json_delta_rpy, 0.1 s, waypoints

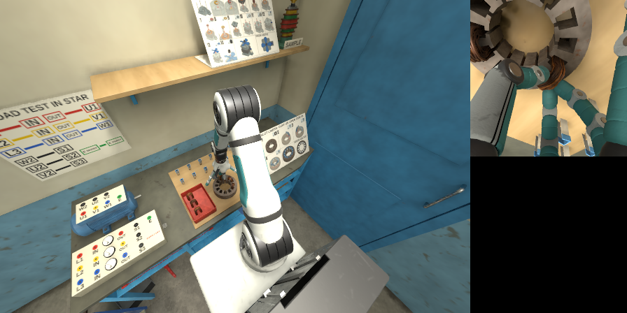R 511 -101 86, 0 0 -100, 97 -25 0, 12, tips 0 -12 145, 103 -34 137, 7 13 145, -8 13 145, -104 -34 137. Base. Camera 8 142 886, 55 -37 -75, -56 -83 0

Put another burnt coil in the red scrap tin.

{"arm": {"position": {"x": 0.6, "y": 0.6, "z": 34.2}, "rotation": {"roll": -0.2, "pitch": 0.0, "yaw": 0.4}, "grip": 0.06, "thumb": {"thumb_x": 0.0, "thumb_y": 27.0, "thumb_z": -21.1}, "index": {"index_x": -3.5, "index_y": 1.2, "index_z": 2.1}, "middle": {"middle_x": -12.5, "middle_y": -23.4, "middle_z": -17.3}, "ring": {"ring_x": 13.0, "ring_y": -23.0, "ring_z": -17.0}, "little": {"little_x": 7.1, "little_y": 2.4, "little_z": 4.9}}, "base": {"forward": 0.4, "left": -0.1, "turn_left": 0.0}}
